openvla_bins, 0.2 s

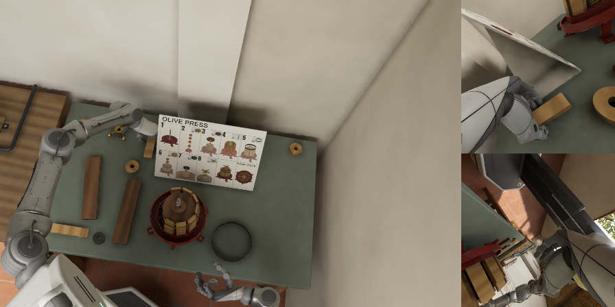R -81 408 1552, -60 -77 19, -78 62 4, 48, tips 13 19 134, 26 83 136, 7 83 136, -11 43 71. L -344 -46 1926, -11 43 90, -99 -16 -4, 48, tips 13 -19 134, 25 -83 135, 7 -83 135, -11 -43 71. Base. Camera 1769, 11 -42 -90

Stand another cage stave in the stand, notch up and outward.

128 128 128 128 128 128 118 128 128 128 128 128 128 128 128 128 128 128 128 128 129 128 128 128 128 117 128 128 128 128 128 128 128 128 128 128 128 128 128 128 128
